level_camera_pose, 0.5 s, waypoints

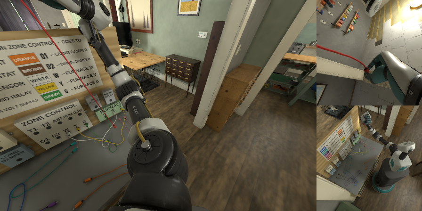R -317 -64 333, -80 -22 -55, 59 -29 -75, 1, tips 16 35 124, 16 58 125, 7 45 63, -10 43 56, -22 42 51. Base. Head -83 39. Camera 1554, 0 63 77, 100 0 0
R421484333420478445559471425001t500500500i500500500m500500500r500500500l500500500 B500500500 E500500

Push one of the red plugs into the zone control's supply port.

R421484333420478445559471425000t502511497i501490497m500500501l501499501 E501500
